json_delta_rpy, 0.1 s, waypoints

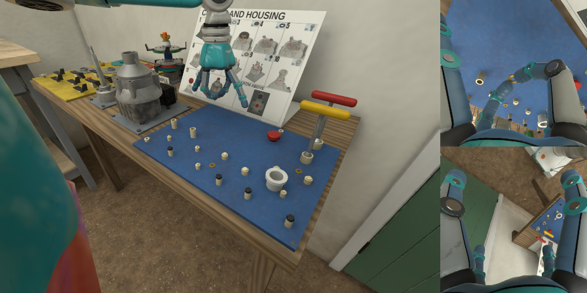R 383 -249 1301, 0 0 -100, 0 100 0, 126, tips 0 -73 123, 72 0 123, 0 72 123, -72 0 123. L 451 412 888, -2 -4 -100, 100 10 -2, 7, tips 0 10 112, 88 0 115, 0 -11 112, -84 0 118. Base. Head 47 37. Camera 135 63 1089, 54 58 -61, 73 -68 0

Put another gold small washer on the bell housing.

{"right": {"position": {"x": 0.2, "y": 0.1, "z": 0.3}, "rotation": {"roll": 0.0, "pitch": -0.1, "yaw": 0.0}}, "left": {"position": {"x": -20.5, "y": 57.3, "z": 49.0}, "rotation": {"roll": -1.9, "pitch": 0.7, "yaw": -1.4}, "grip": 0.00, "thumb": {"thumb_x": 0.0, "thumb_y": -3.7, "thumb_z": -2.5}, "index": {"index_x": -0.1, "index_y": 0.0, "index_z": 0.4}, "middle": {"middle_x": 0.0, "middle_y": 5.8, "middle_z": -3.6}, "ring": {"ring_x": 1.7, "ring_y": 0.0, "ring_z": 1.2}}, "base": {"forward": -1.0, "left": 0.1, "turn_left": 0.0}, "head": {"pan": -0.9, "tilt": -0.6}}
